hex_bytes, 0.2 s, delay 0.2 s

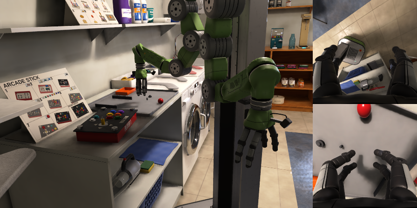R -107 399 1566, -1 100 -1, -9 -1 -100, 44, tips 18 -30 146, 18 30 147, -18 29 147, -18 -29 147. L 298 401 735, 0 100 0, -79 0 -62, 126, tips 18 74 147, 18 -74 147, -18 -74 147, -18 74 147. Base. Camera 477, -1 29 96, 100 5 0

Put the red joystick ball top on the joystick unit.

9898058018047FD883A568008008008008008008008008008008008008107FD806800800800000800800800800800800800800800800800800800800800
